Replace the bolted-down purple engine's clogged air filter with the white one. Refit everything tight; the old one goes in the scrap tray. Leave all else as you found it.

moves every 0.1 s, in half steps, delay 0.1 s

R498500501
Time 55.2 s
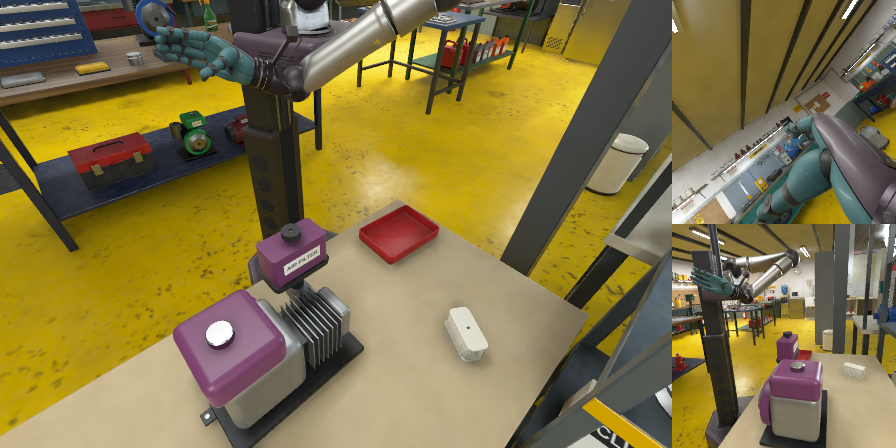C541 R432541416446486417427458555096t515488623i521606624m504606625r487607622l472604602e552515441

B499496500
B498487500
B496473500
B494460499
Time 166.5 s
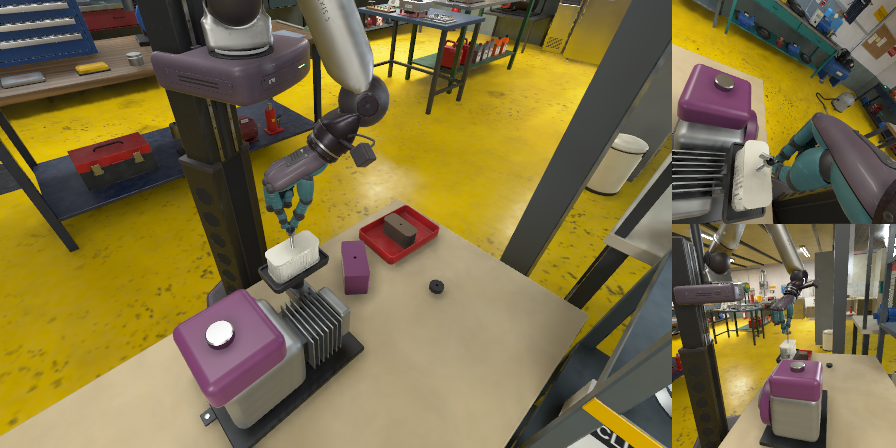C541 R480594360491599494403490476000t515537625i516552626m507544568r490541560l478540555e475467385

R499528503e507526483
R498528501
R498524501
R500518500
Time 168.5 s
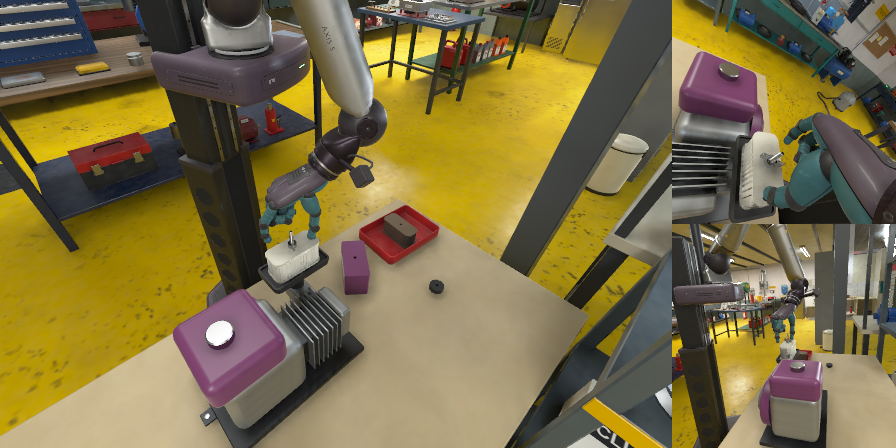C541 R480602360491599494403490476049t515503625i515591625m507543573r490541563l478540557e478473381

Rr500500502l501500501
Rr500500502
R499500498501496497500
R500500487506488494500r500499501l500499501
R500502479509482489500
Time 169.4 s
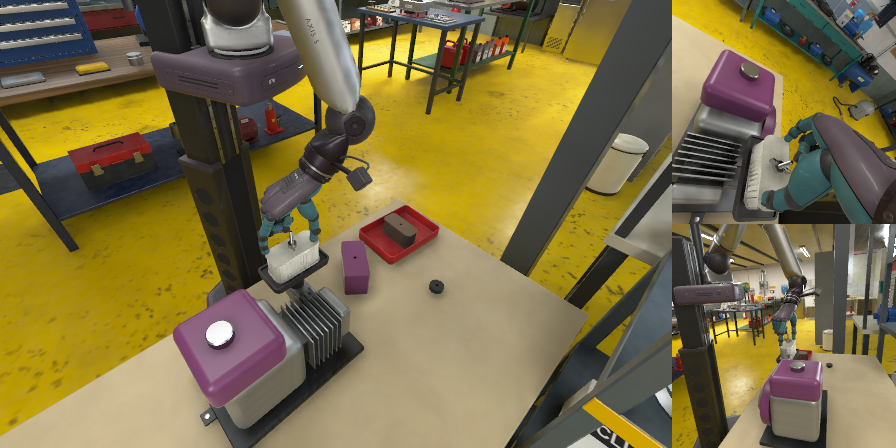C541 R479603357499600500409499458050t515502624i515591625m507543574r490540566l478539559e472470381

R437498514499456498500
R437498493500454500500
R445498467500454500500
R470498453500456500500
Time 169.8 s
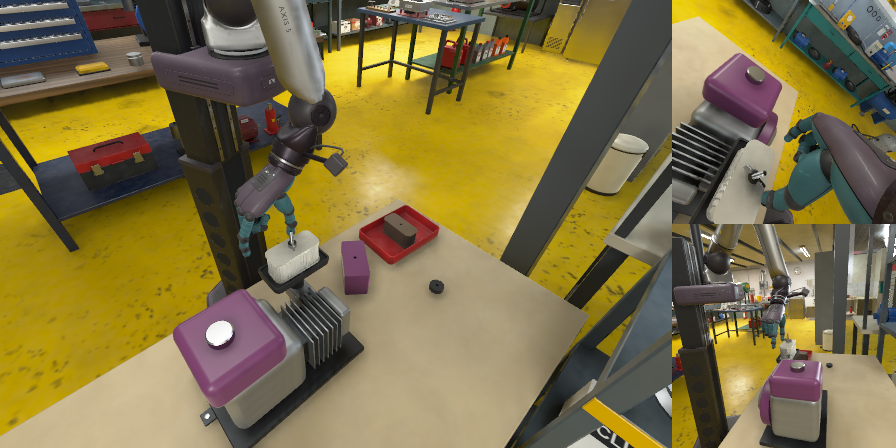C541 R469603356500600500424500435050t515502624i515591625m507543574r490540566l478539559e467466383

R503498457500456500500
R530498476500456500500e496500499
R542498499500454500500
R545500511500454500500
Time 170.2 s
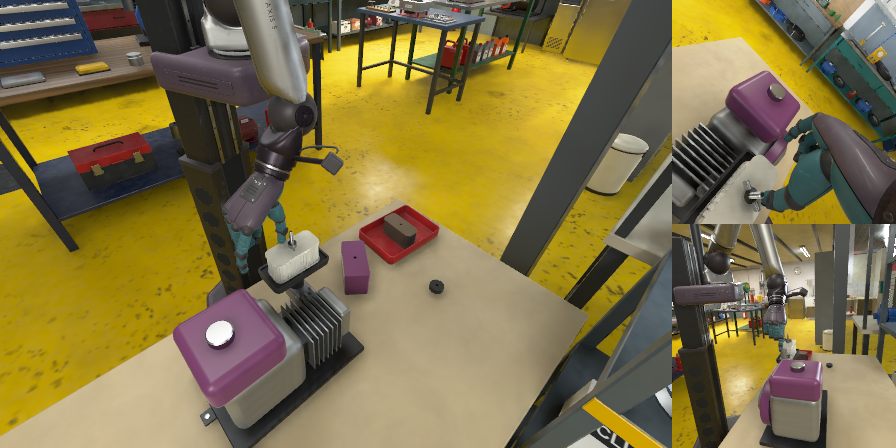C541 R472602351500600501445500417050t515502624i515591625m507543574r490540566l478539559e466465383

R551500509497454499500
R556500497499456498500
R555498482499456498500t502498500
R546498466500456500500t503498500
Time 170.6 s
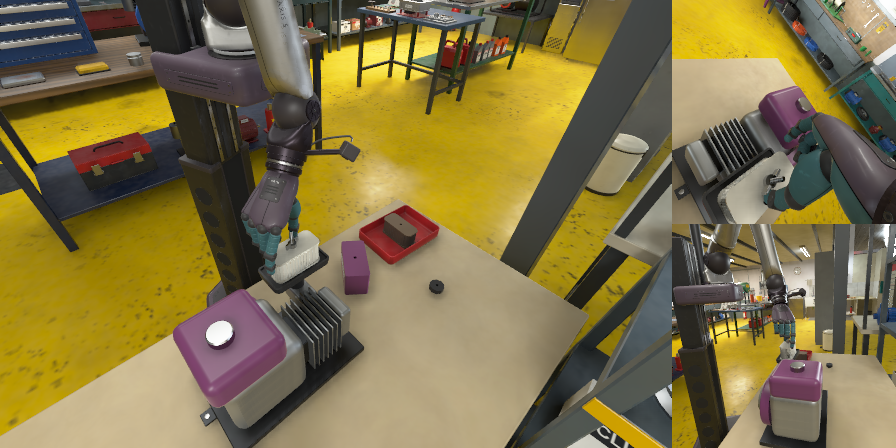C541 R481603350500600500470500405050t512503624i515591625m507543574r490540566l478539559e467465383

R531498459500456500500t504499500
R513498456499456498500t504501500e446508483
R496498461499456498500t504502500e417512478
R481498474499456498500t502504500e398514478
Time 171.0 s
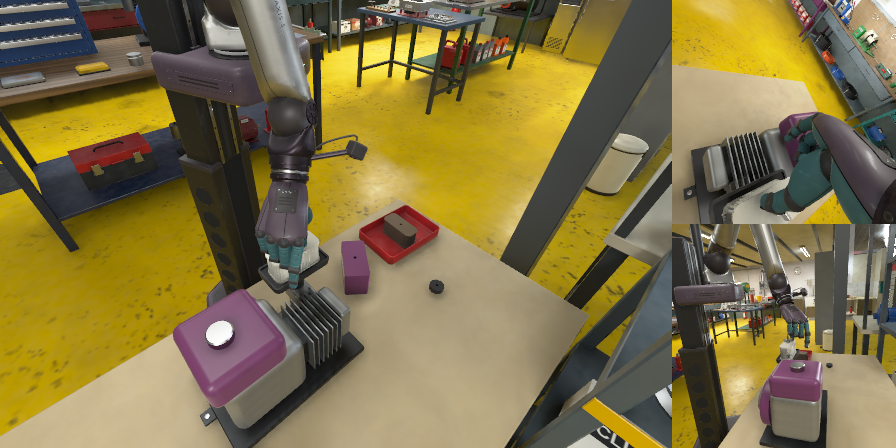C541 R485603343500600501497501400054t517499624i515591625m507543574r490540566l478539559e460467381

R474498490499454498500t500505500e390514485
R473498509499456498500e386516492
R477498526497456499500t496504501e388518498
R484500541500466500500t494502501e404518501
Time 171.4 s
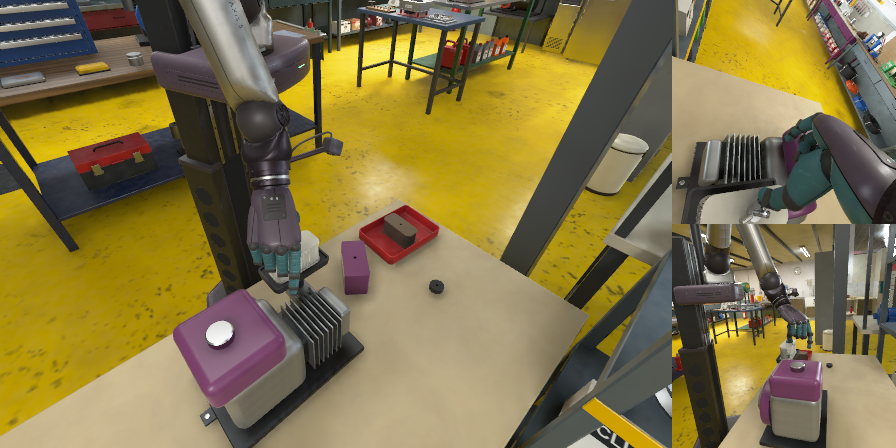C541 R482602343500600500524500403047t520505624i515591625m507543574r490540566l478539559e441469379

R494500546500480500500t493499500e429518500
R508500546t495496500e455518498
R523500539t497494499e475520493
R536500526t499493499e488522489
